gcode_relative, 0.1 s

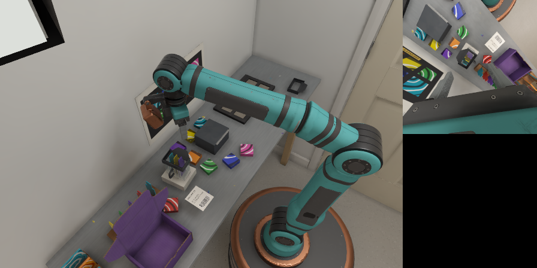R 405 -274 339, 0 0 -100, 2 100 0, 80. Base. Camera 520 373 1073, -18 -62 -77, -94 34 -5

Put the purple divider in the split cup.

G91 G1 X15.6 Y4.6 Z-9.9 A0.0 B0.6 C-3.1 S40.4
